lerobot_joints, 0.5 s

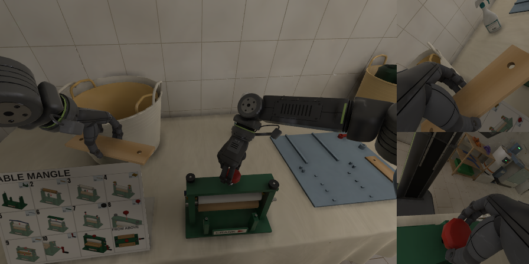R joints 102 38 -112 90 137 -78 -97, 455 -131 236, -1 -2 -100, -73 68 0, 44, tips 12 11 104, 20 68 106, 5 68 105, -9 36 47, -18 35 43. L joints 135 62 -116 128 89 -62 46, 450 180 382, -1 -1 -100, -93 36 0, 47, tips 13 -10 104, 20 -70 105, 5 -70 105, -8 -36 47, -18 -35 43. Torso joints 746. Base. Camera 139 -6 663, 77 -6 -63, -7 -100 0
{"right_j1.pos": 101.8, "right_j2.pos": 38.2, "right_j3.pos": -112.5, "right_j4.pos": 89.8, "right_j5.pos": 137.5, "right_j6.pos": -77.9, "right_j7.pos": -97.0, "right_grip.pos": 54, "right_thumb_x.pos": 11.9, "right_thumb_y.pos": 11.4, "right_thumb_z.pos": 104.5, "right_index_x.pos": 19.8, "right_index_y.pos": 67.7, "right_index_z.pos": 105.6, "right_middle_x.pos": 5.4, "right_middle_y.pos": 67.8, "right_middle_z.pos": 105.4, "right_ring_x.pos": -8.9, "right_ring_y.pos": 35.9, "right_ring_z.pos": 47.2, "right_little_x.pos": -18.4, "right_little_y.pos": 35.2, "right_little_z.pos": 42.7, "left_j1.pos": 134.8, "left_j2.pos": 62.1, "left_j3.pos": -116.1, "left_j4.pos": 127.8, "left_j5.pos": 88.9, "left_j6.pos": -61.8, "left_j7.pos": 46.4, "left_grip.pos": 58, "left_thumb_x.pos": 12.9, "left_thumb_y.pos": -10.5, "left_thumb_z.pos": 104.4, "left_index_x.pos": 19.7, "left_index_y.pos": -70.0, "left_index_z.pos": 105.2, "left_middle_x.pos": 5.0, "left_middle_y.pos": -70.1, "left_middle_z.pos": 105.4, "left_ring_x.pos": -8.1, "left_ring_y.pos": -35.7, "left_ring_z.pos": 47.2, "left_little_x.pos": -18.3, "left_little_y.pos": -35.2, "left_little_z.pos": 42.6, "t1.pos": 746.1, "forward.pos": 0.0, "left.pos": 0.0, "turn_left.pos": 0.0}

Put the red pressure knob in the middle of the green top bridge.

{"right_j1.pos": 100.2, "right_j2.pos": 38.1, "right_j3.pos": -112.7, "right_j4.pos": 89.7, "right_j5.pos": 136.4, "right_j6.pos": -76.7, "right_j7.pos": -97.6, "right_grip.pos": 36, "right_thumb_x.pos": 13.7, "right_thumb_y.pos": 31.2, "right_thumb_z.pos": 100.6, "right_index_x.pos": 18.8, "right_index_y.pos": 57.6, "right_index_z.pos": 104.5, "right_middle_x.pos": 5.4, "right_middle_y.pos": 59.5, "right_middle_z.pos": 103.8, "right_ring_x.pos": -9.1, "right_ring_y.pos": 36.2, "right_ring_z.pos": 47.1, "right_little_x.pos": -17.9, "right_little_y.pos": 34.5, "right_little_z.pos": 43.3, "left_j1.pos": 134.8, "left_j2.pos": 62.1, "left_j3.pos": -116.1, "left_j4.pos": 127.8, "left_j5.pos": 88.9, "left_j6.pos": -61.8, "left_j7.pos": 46.4, "left_grip.pos": 40, "left_thumb_x.pos": 13.6, "left_thumb_y.pos": -29.4, "left_thumb_z.pos": 101.4, "left_index_x.pos": 18.9, "left_index_y.pos": -61.1, "left_index_z.pos": 104.3, "left_middle_x.pos": 5.4, "left_middle_y.pos": -61.0, "left_middle_z.pos": 103.3, "left_ring_x.pos": -8.2, "left_ring_y.pos": -35.0, "left_ring_z.pos": 47.0, "left_little_x.pos": -18.1, "left_little_y.pos": -35.2, "left_little_z.pos": 42.5, "t1.pos": 746.1, "forward.pos": 0.0, "left.pos": -0.1, "turn_left.pos": 0.0}
